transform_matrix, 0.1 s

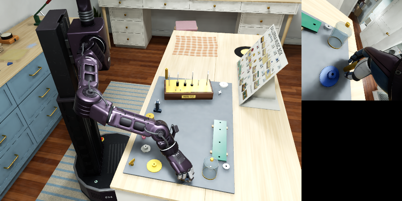R 418 -621 917, 0 0 -100, 68 -73 0, 28, tips 12 19 105, 20 59 105, 6 60 105, -8 34 55, -18 33 50. Base. Camera 302 -1131 1704, 2 77 -64, 100 -6 -5
matrix: 0.730 0.683 0.004 0.418 0.683 -0.730 0.000 -0.621 0.003 0.003 -1.000 0.917; gripper: 0.028; thumb: 0.012 0.019 0.105; index: 0.020 0.059 0.105; middle: 0.006 0.060 0.105; ring: -0.008 0.034 0.055; little: -0.018 0.033 0.050
base: 0.000 0.000 0.000

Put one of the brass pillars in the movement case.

matrix: 0.730 0.683 -0.003 0.416 0.683 -0.730 0.008 -0.619 0.003 -0.008 -1.000 0.917; gripper: 0.021; thumb: 0.012 0.024 0.105; index: 0.020 0.054 0.105; middle: 0.006 0.055 0.105; ring: -0.008 0.034 0.056; little: -0.018 0.033 0.049
